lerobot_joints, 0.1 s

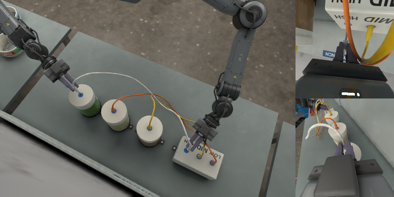R joints 87 53 -119 116 3 -1 74, 492 -46 242, 37 83 -41, 91 -41 -1, 13. L joints 36 78 -73 81 8 20 75, 577 508 154, 83 -37 -41, 41 91 1, 13. Torso joints 482. Base. Camera 757 380 998, -37 -12 -92, -29 96 -1
{"right_j1.pos": 86.7, "right_j2.pos": 53.4, "right_j3.pos": -118.8, "right_j4.pos": 116.1, "right_j5.pos": 2.8, "right_j6.pos": -0.5, "right_j7.pos": 74.0, "right_grip.pos": 14, "left_j1.pos": 36.4, "left_j2.pos": 77.6, "left_j3.pos": -72.6, "left_j4.pos": 80.9, "left_j5.pos": 8.5, "left_j6.pos": 19.9, "left_j7.pos": 74.7, "left_grip.pos": 14, "t1.pos": 481.8, "forward.pos": 0.0, "left.pos": 0.0, "turn_left.pos": 0.0}

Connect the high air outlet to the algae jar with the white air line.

{"right_j1.pos": 85.4, "right_j2.pos": 52.9, "right_j3.pos": -118.8, "right_j4.pos": 115.2, "right_j5.pos": 3.6, "right_j6.pos": -0.3, "right_j7.pos": 73.2, "right_grip.pos": 0, "left_j1.pos": 35.8, "left_j2.pos": 76.7, "left_j3.pos": -72.7, "left_j4.pos": 79.7, "left_j5.pos": 9.1, "left_j6.pos": 20.3, "left_j7.pos": 74.6, "left_grip.pos": 0, "t1.pos": 481.8, "forward.pos": 0.0, "left.pos": 0.1, "turn_left.pos": 0.0}
